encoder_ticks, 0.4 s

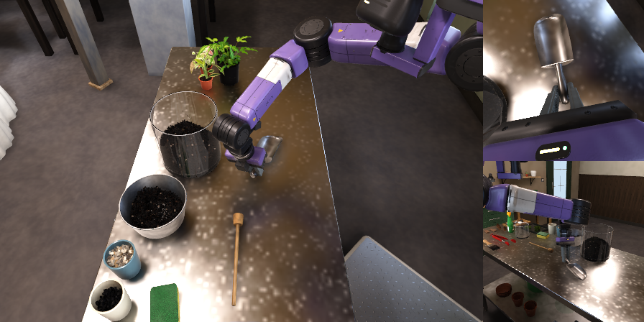R joints -6 78 -108 89 -100 94 164, 668 298 26, 1 -37 -93, -91 -39 14, 21. Torso joints 553. Camera 213 772 837, 48 -44 -76, -68 -73 -1
1985,2934,818,3064,909,3114,3909,21,553

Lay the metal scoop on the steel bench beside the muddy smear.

1993,2957,846,3095,928,3144,3926,55,552
